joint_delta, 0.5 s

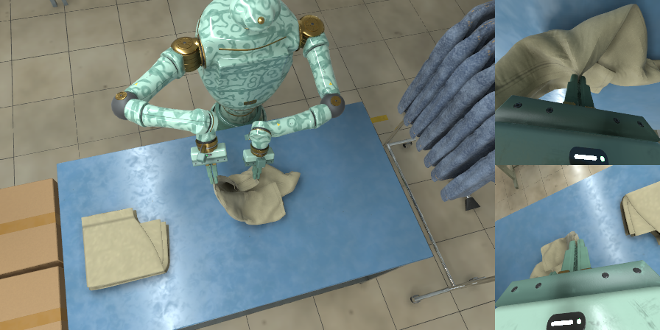R joints 108 56 -81 113 -140 102 34, 562 -259 315, 58 -1 -81, -12 -99 -8, 3. L joints 88 5 -92 93 85 -95 117, 503 -78 112, 39 -14 -91, 7 99 -12, 3. Torso joints 296. Base. Camera 1048 -351 1497, -39 16 -91, 28 96 6

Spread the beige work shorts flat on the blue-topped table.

R530475522494497552568501 L575551519587557442516497 B500500500
